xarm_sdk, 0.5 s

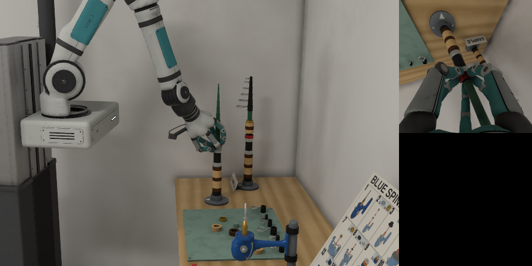R 489 221 200, 46 47 -75, 53 54 66, 25, tips 0 -19 145, 18 -5 145, 13 15 145, -13 18 147, -20 -7 146. Camera 629 -1504 681, -11 96 -25, 99 11 1
arm.set_servo_cartesian([489.1, 221.2, 200.3, 138.9, 0.1, 135.4])
arm.set_gripper_position(135)
arm.move_thumb(0.0, -19.3, 145.3)
arm.move_index(17.6, -5.4, 145.0)
arm.move_middle(12.6, 15.2, 145.1)
arm.move_ring(-13.0, 18.5, 147.0)
arm.move_little(-20.1, -6.7, 146.0)

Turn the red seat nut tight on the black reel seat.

arm.set_servo_cartesian([492.6, 220.3, 199.2, 138.7, -0.1, 154.9])
arm.set_gripper_position(168)
arm.move_thumb(0.0, -24.0, 145.5)
arm.move_index(21.5, -7.6, 145.3)
arm.move_middle(14.9, 18.4, 145.4)
arm.move_ring(-13.8, 22.5, 146.9)
arm.move_little(-23.7, -8.2, 146.0)
